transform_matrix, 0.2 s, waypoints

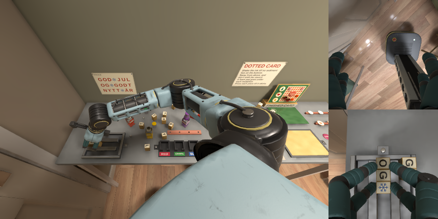R 527 -10 54, 35 35 -87, 70 -71 0, 16, tips 19 -16 131, 19 16 131, -19 18 131, -19 -17 131. L 282 259 297, 0 0 -100, 0 -100 0, 112, tips 19 66 131, 19 -66 131, -19 -66 131, -19 66 131. Base. Head -46 50. Camera 107 -54 595, 45 -46 -77, -71 -70 0
right matrix: 0.620 0.702 0.351 0.527 0.610 -0.712 0.346 -0.010 0.493 0.000 -0.870 0.054; gripper: 0.016; thumb: 0.019 -0.016 0.131; index: 0.019 0.016 0.131; middle: -0.019 0.018 0.131; ring: -0.019 -0.017 0.131
left matrix: 1.000 0.001 -0.002 0.282 0.001 -1.000 -0.001 0.259 -0.002 0.001 -1.000 0.297; gripper: 0.112; thumb: 0.019 0.066 0.131; index: 0.019 -0.066 0.131; middle: -0.019 -0.066 0.131; ring: -0.019 0.066 0.131
base: 0.000 0.000 0.000
head: -0.794 0.873

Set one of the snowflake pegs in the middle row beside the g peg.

right matrix: 0.619 0.702 0.352 0.526 0.611 -0.712 0.346 -0.009 0.493 0.000 -0.870 0.055; gripper: 0.032; thumb: 0.019 -0.024 0.131; index: 0.019 0.024 0.131; middle: -0.019 0.015 0.128; ring: -0.019 -0.015 0.128
left matrix: 1.000 0.001 -0.001 0.282 0.001 -1.000 -0.001 0.259 -0.001 0.001 -1.000 0.297
